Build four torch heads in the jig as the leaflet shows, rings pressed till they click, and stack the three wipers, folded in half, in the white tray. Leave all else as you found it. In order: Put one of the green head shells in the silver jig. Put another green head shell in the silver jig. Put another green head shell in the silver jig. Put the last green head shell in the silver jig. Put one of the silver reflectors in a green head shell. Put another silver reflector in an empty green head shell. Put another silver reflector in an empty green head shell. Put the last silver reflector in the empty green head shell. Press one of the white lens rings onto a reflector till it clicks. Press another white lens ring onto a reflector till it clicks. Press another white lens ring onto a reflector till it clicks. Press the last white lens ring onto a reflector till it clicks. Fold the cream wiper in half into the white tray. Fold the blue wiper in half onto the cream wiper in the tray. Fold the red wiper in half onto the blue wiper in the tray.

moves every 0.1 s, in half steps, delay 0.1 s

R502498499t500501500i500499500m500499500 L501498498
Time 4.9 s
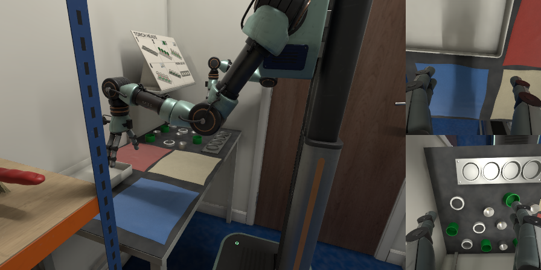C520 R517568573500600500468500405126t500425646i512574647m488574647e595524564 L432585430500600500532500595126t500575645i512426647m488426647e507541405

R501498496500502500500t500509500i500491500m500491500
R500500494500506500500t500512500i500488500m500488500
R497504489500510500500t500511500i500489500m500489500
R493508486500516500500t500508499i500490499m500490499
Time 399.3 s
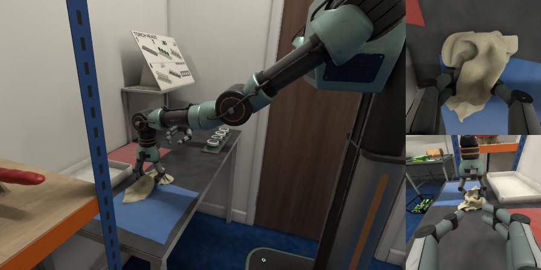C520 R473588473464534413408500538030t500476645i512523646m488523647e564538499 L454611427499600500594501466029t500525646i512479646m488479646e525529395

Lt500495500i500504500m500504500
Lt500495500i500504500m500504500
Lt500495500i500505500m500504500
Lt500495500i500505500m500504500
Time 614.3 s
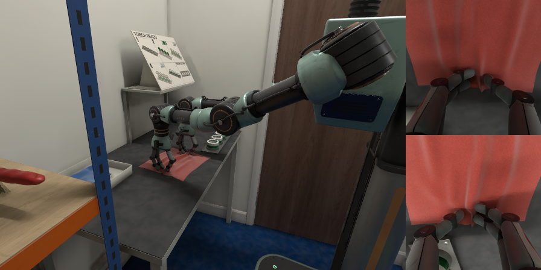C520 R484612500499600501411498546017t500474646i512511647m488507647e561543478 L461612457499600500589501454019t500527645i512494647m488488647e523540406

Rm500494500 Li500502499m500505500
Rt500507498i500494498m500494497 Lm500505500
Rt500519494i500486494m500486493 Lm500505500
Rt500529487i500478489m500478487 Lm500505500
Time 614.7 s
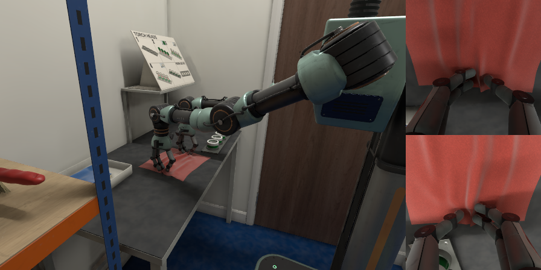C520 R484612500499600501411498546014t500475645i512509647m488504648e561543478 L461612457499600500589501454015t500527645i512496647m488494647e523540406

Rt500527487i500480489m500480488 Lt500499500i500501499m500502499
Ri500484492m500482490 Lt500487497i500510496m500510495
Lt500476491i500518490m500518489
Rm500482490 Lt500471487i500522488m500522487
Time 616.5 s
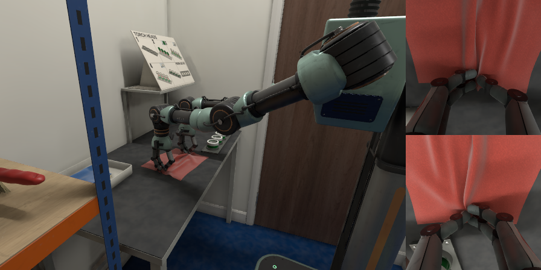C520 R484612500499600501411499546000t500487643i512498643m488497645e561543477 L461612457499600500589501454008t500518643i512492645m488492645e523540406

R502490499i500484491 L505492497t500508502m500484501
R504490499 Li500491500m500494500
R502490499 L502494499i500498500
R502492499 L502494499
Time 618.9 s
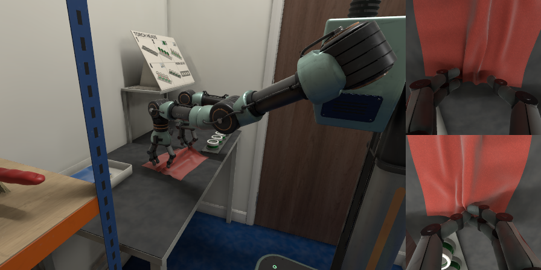C520 R484604500499600501411499546000t500487643i512498643m488496644e562544476 L461608457500600500589500454046t500532645i512469646m488469646e523540407

L502512499
L502510499
L503510497
L505508497
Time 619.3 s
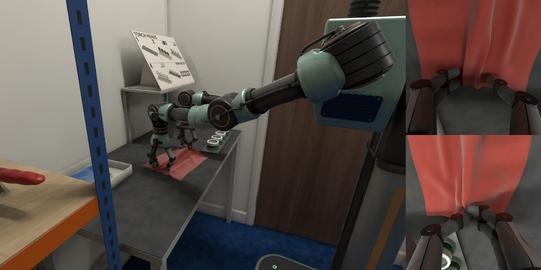C520 R484604500499600501411499546000t500487643i512498643m488496644e562544476 L461611457500600500589500454046t500532645i512469646m488469646e521537407

L503504497
hold
L505500497
hold
hold
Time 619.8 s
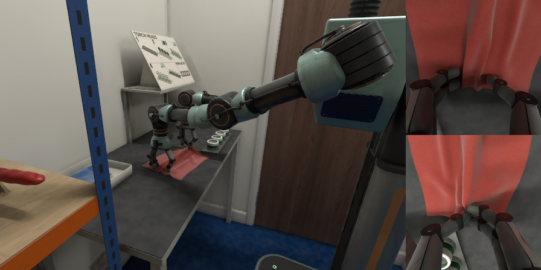C520 R484604500499600501411499546000t500487643i512498643m488496644e562544476 L461612457500600500589500454046t500532645i512469646m488469646e521537407

Lt500496500i500504500m500504500
hold
Lt500496500i500504500
Lt500496500i500504500m500504500
Lt500496500i500504500m500504500
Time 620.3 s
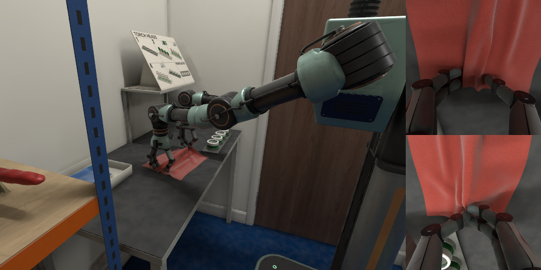C520 R484604500499600501411499546000t500487643i512498643m488496644e562544476 L460612457500600500589500454041t500529645i512472646m488470646e521537407

Lt500496500i500504500
Lt500496500i500504500m500505500
Lt500496500i500504500
Lt500496500i500504500
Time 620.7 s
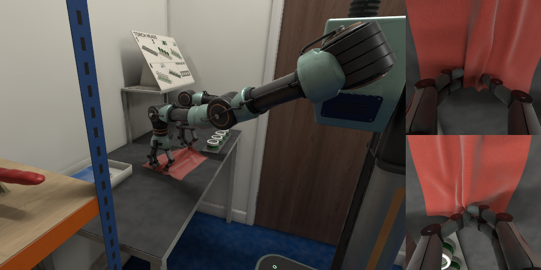C520 R484604500499600501411499546000t500487643i512498643m488496644e562544476 L460612458500600500589500454034t500524645i512476646m488471647e521537407

Lt500496500i500504500m500499500
Lt500496500i500504500m500499500
Lt500496500i500504500
Lt500496500i500504500
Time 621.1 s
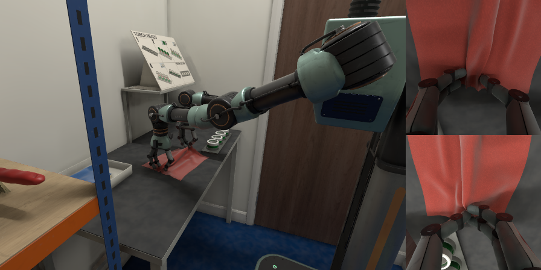C520 R484604500499600501411499546000t500487643i512498643m488496644e562544476 L461612457500600500589500454027t500520645i512480646m488470646e521537407

L505500497t500496500i500504500
Lt500496500i500504500
Lt500495500i500504500
Lt500495500i500504500
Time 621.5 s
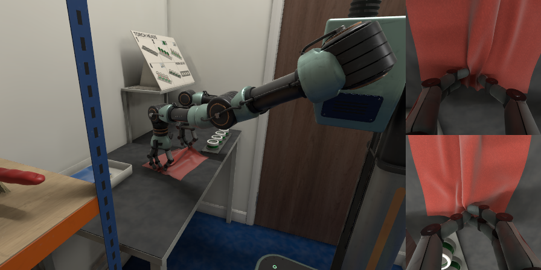C520 R485604500499600501411499546000t500487643i512498643m488496644e562544476 L461612457500600500589500454022t500517646i512485646m488470647e521536407

Lt500495500i500505500
Lt500500499i500505500
Lt500500499i500505500
Li500505500
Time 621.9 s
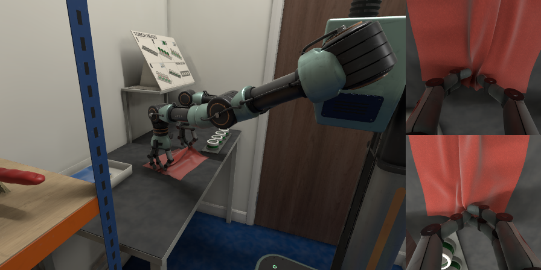C520 R485604500499600501411499546000t500487643i512498643m488496644e562544476 L461612457500600500589500454019t500515646i512489647m488470647e520536407

Li500505500
Li500505500
Li500506500
Li500506499
Li500502499
Lt500488496i500510495m500510498
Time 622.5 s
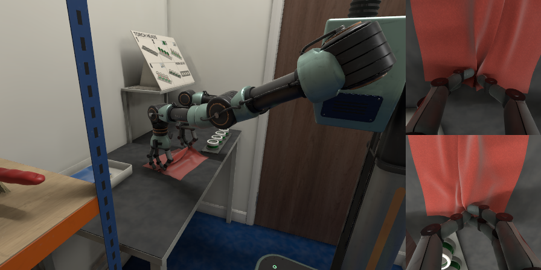C520 R484604500499600501411499546000t500487643i512498643m488496644e562544476 L460612458500600500589500454016t500515645i512494648m488471647e520536407

Lt500478489i500518490m500519495
Lt500472484i500523487m500525492
Li500522488m500520493
Lt500478487i500523488m500512496
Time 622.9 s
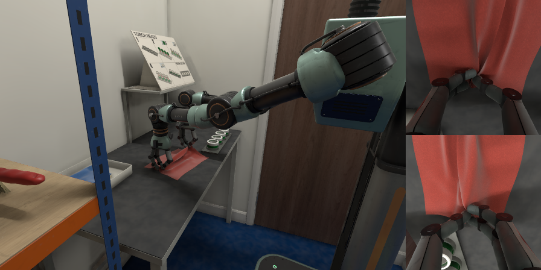C520 R484604500499600501411499546000t500487643i512498643m488496644e562544476 L461612458500600500589500454000t500506642i512497645m488488642e521536407

hold
hold
Lt500479488i500524487
Lm500507497
hold
Lt500478487i500525487m500508497
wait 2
L503500497t500477486i500526486m500508497
L503498497
L503492497m500508497
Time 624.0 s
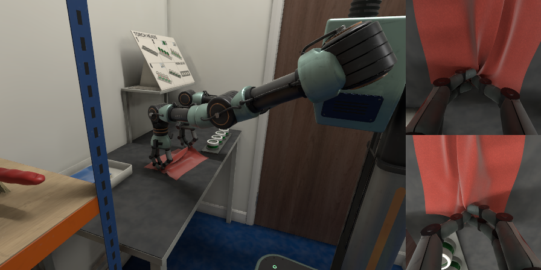C520 R485604500499600501411499546000t500487643i512498643m488496644e562544476 L461612458500600500589500454000t500505643i512497647m488491642e521536407

R502496501 L503488495
R502494499 L503482497m500508497
R502492499498500499500 L505476497t500477486
L505474497i500526485
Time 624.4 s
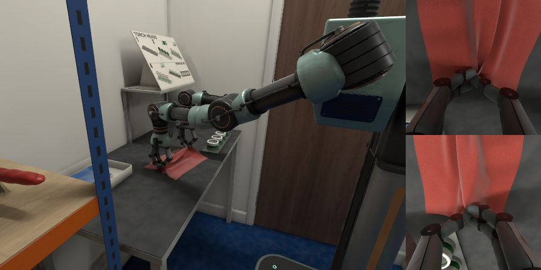C520 R484603500499600501411499546000t500487643i512498643m488496644e562544476 L461609457500600500589500454000t500504642i512497647m488492642e522538407

R504494499 L503476497
R502490499 L502474499m500509496
R502486499 L504470499
R502480499 L502468499
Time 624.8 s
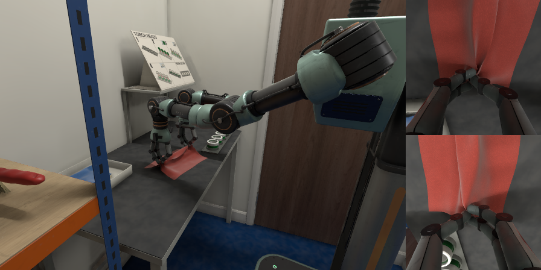C520 R484602500500600500411500546000t500487643i512498643m488496644e561543477 L461604457500600500589500454000t500503643i512496648m488492642e523540407

R502476499501500498500 L503466497
R502474499 L501466496
R501470496 L501466496
R501468496 L501466498
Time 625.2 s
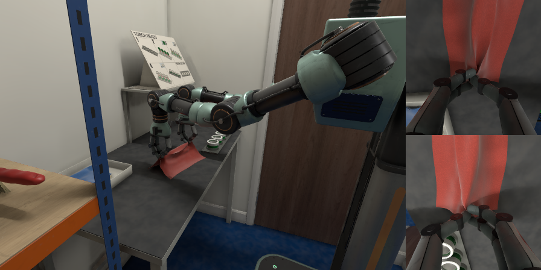C520 R484597500500600500411500546000t500487643i512498643m488496644e561542477 L461598457500600500589500454000t500503643i512496648m488492642e524540407

R501466496 L501466496
R501468496 L502466494
R499466496 L499466496
R499466496 L499466496
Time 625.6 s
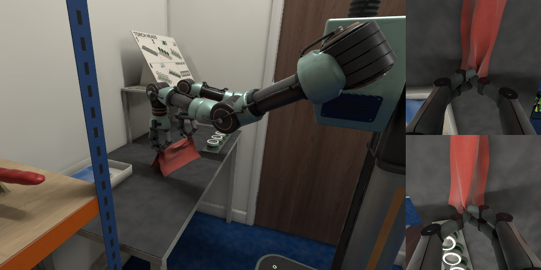C520 R484591499500600500411500546000t500487643i512498643m488496644e560541476 L460590457500600500589500454000t500503643i512496648m488492642e523540407

R499466496498502499500 L498466493
R499466496 L498466491
R497468495 L500468494
R500472494 L500472494
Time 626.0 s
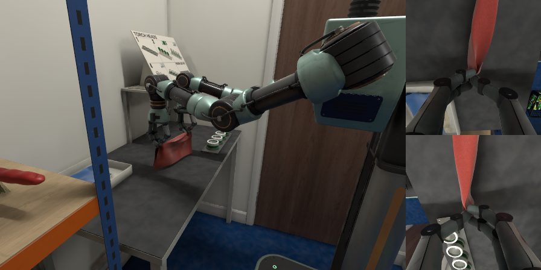C520 R483584498501600499411501547000t500487643i512498643m488496644e558539476 L460584456500600500589500454000t500503643i512496648m488492642e522538408

R500476494501498498500 L500476494
R501484496 L501484496
R503490497 L501490496
R502494499 L502494499
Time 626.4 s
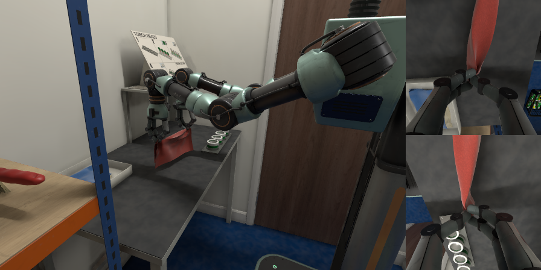C520 R483580497502600500411502546000t500487643i512498643m488496644e557537476 L459580455500600500589500454000t500503643i512496648m488492642e522537408

L502496499
hold
hold
hold
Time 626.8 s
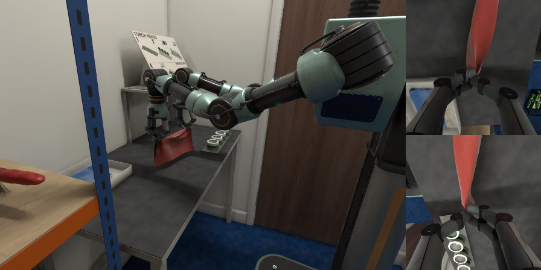C520 R482579497502600500411502546000t500487643i512498643m488496644e557536476 L459579455500600500589500454000t500503643i512496648m488492642e522537408

hold
hold
hold
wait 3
R501496496500502500500 L501496498
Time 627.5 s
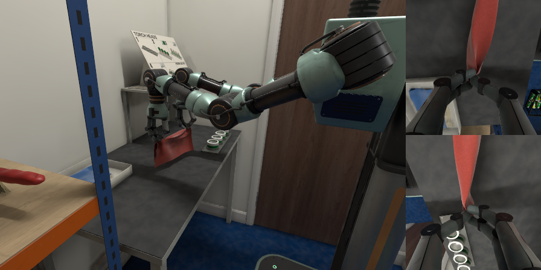C520 R482579497502600500411502546000t500487643i512498643m488496644e557536476 L459579455500600500589500454000t500503643i512496648m488492642e522537408

R499494496 L497494497502502501500
R493492494500504500500 L489492495501504502500
R490490491500506500500 L484490491501504502500
R485486488498508499500 L480488490501506502500
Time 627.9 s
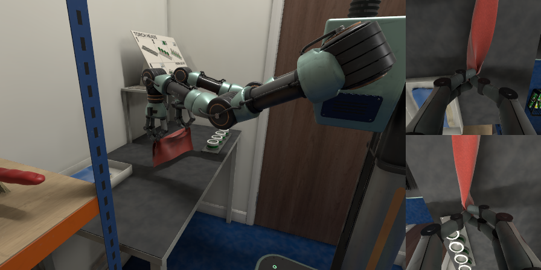C520 R481578497502600499412502548000t500487643i512498643m488496644e556535476 L457578454499600501588501452000t500503643i512496648m488492642e521536407

R481484485498508499500 L474486489501510502500
R481482485499508502500 L472484490503510505500
R481484485501510502500 L473484491503510505500
R481482487501510502500 L474486489503510505500
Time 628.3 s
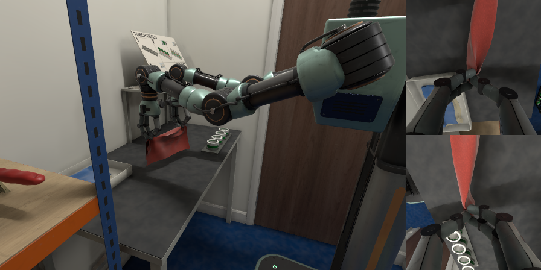C520 R476575494502600499416502554000t500487643i512498643m488496644e553528476 L451576452497600502584504447000t500503643i512496648m488492642e517533406

R481482487503510503500 L472484488504508507500
R481482485503508505500 L474484489506508508500
R484484483503508505500 L474484489506508508500
R487486486503508505500 L478486490504508507500
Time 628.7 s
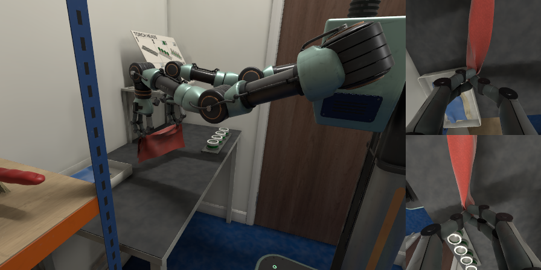C520 R471572491499600501419499559000t500487643i512498643m488496644e550521476 L444573450493600506580510441000t500503643i512496648m488492642e514531404

R490488491503506505500 L486490492503506505500
R495492495503504503500 L491492495503504503500
R499492496 L495494497503502503500
hold
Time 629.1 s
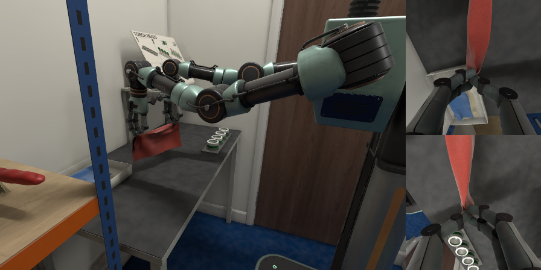C520 R468571489497600503422496563000t500487643i512498643m488496644e549516475 L440571449490599509578514438000t500503643i512496648m488492642e512530402

hold
hold
hold
hold
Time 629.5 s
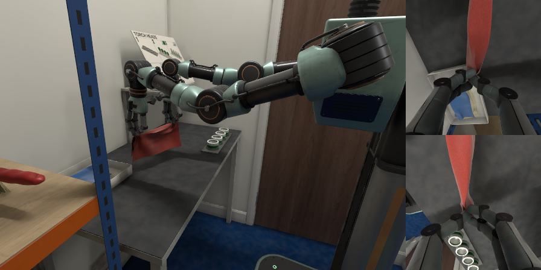C520 R468570489497600503422496563000t500487643i512498643m488496644e549515474 L440571449489599509577514438000t500503643i512496648m488492642e512531401

R508498500 L504498499
hold
hold
hold
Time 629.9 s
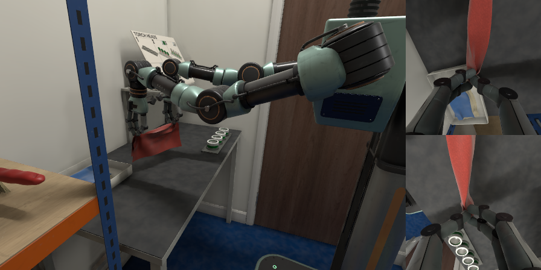C520 R468570489497600503422496563000t500487643i512498643m488496644e549516474 L440571449489599509578514438000t500503643i512496648m488492642e513531401

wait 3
B501500501
B508501508
B519503520
R501500498 B531506532
B540508542
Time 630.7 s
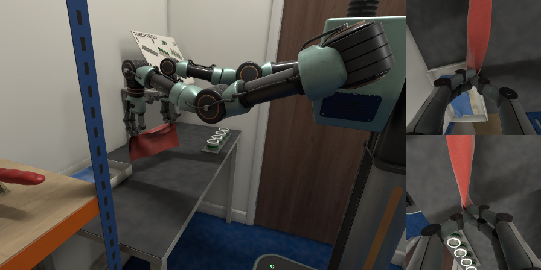C520 R464569486496600503420495560000t500487643i512498643m488496644e544516474 L437570445488599509579515441000t500503643i512496648m488492642e509531400

B547510549
B549511552
B552511555
B549510553
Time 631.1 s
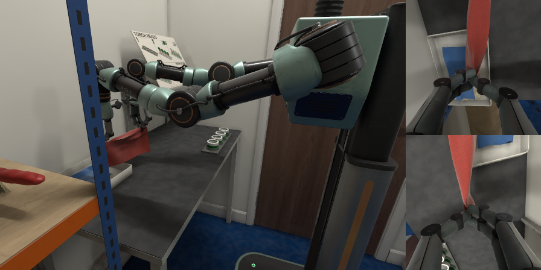C520 R433571469497600502413496549000t500487643i512498643m488496644e516516468 L412572425488599507587514452000t500503643i512496648m488492642e492531390

B543509546
B537508539
B526505528
B514503516
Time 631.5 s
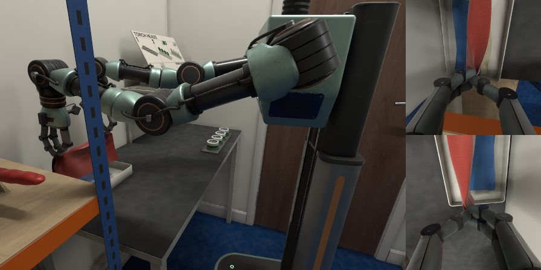C520 R406571447497600502407496536000t500487643i512498643m488496644e489517457 L392572400487599506593514465000t500502643i512496648m488492642e476531377

hold
hold
hold
hold
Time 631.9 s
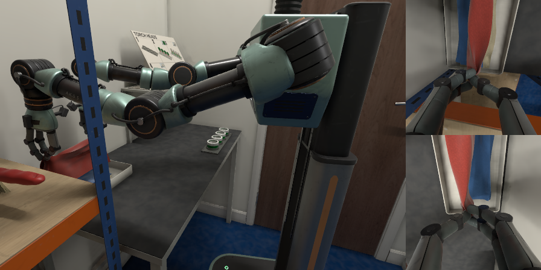C520 R403570441496600502406496533000t500487643i512498643m488496644e484517455 L390571395487599505594514468000t500502643i512496648m488492642e474532374

hold
hold
hold
hold
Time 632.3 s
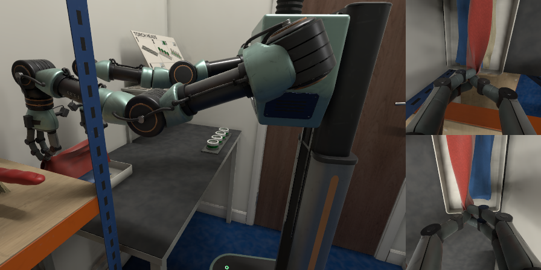C520 R402570442496600502406496533000t500487643i512498643m488496644e484517455 L389572395487599505594514468000t500502643i512496648m488492642e473531374

hold
hold
hold
hold
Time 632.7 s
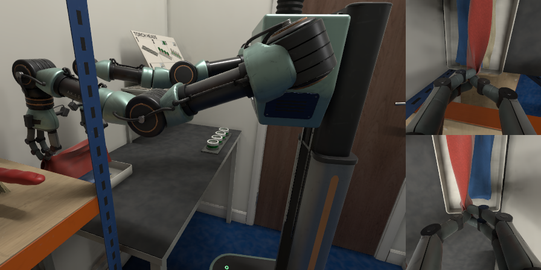C520 R403570442496600502406496533000t500487643i512498643m488496644e484517455 L390571395487599505594514468000t500502643i512496648m488492642e473531374

hold
hold
hold
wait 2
R501498504499500502500 L499498502499500502500
